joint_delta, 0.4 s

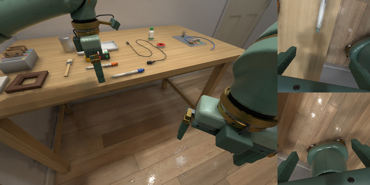R joints 137 24 -91 120 -104 106 -118, 463 -52 12, 0 0 -100, 0 -100 0, 110. L joints 144 64 -95 109 155 -131 53, 540 326 64, 1 0 -100, -66 -75 0, 110. Torso joints 48. Camera 295 38 276, 65 34 -68, 46 -89 0

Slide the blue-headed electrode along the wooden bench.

R498500499499500499499500 L490486502485492506494495
